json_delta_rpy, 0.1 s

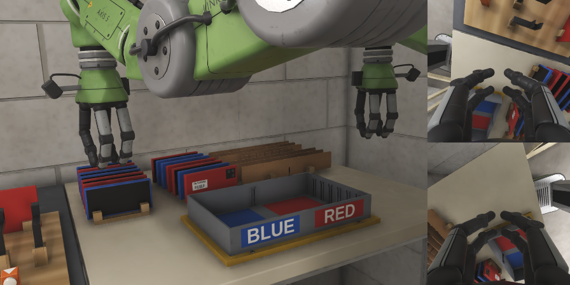R 515 -248 161, 0 1 -100, -96 28 0, 8, tips 18 -13 147, 18 11 146, -18 11 146, -18 -11 146. L 479 329 174, 0 0 -100, 92 38 0, 16, tips 18 16 147, 18 -16 146, -18 -16 146, -18 16 146. Base. Camera -169 333 317, 94 -28 -20, -30 -95 -4

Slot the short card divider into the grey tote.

{"right": {"position": {"x": 5.4, "y": -6.6, "z": 0.2}, "rotation": {"roll": -0.5, "pitch": 0.1, "yaw": 1.4}, "grip": 0.08}, "left": {"position": {"x": -2.2, "y": 1.2, "z": 0.0}, "rotation": {"roll": 0.0, "pitch": 0.0, "yaw": -8.9}}}
